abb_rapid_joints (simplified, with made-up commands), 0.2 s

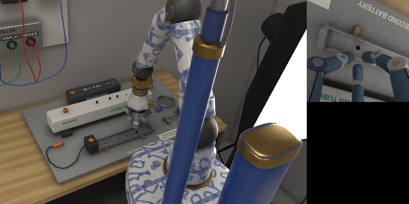R joints 2 24 3 133 -3 23 -83, 390 1 899, 0 0 -100, 7 100 0, 15, tips 0 -16 146, 13 8 146, -13 8 147. Torso joints 581. Base. Camera -475 548 1797, 65 -46 -61, -50 -86 11
MoveAbsJ [2.0,24.2,2.5,132.8,-2.8,23.1,-83.0], v10, fine, tool0;
g_MoveTo 15.0;
Set_thumb [0.0,-15.6,146.5];
Set_index [13.2,8.0,146.4];
Set_middle [-13.4,7.8,146.9];
Set_torso [581.4];
Set_base [0.0,0.0,0.0];

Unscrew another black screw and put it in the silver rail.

MoveAbsJ [-2.9,22.8,-2.8,130.9,2.5,26.5,-65.8], v150, fine, tool0;
g_MoveTo 15.2;
Set_thumb [0.0,-16.0,146.3];
Set_index [13.2,8.2,146.4];
Set_middle [-13.0,7.1,146.7];
Set_base [-0.1,0.1,0.0];
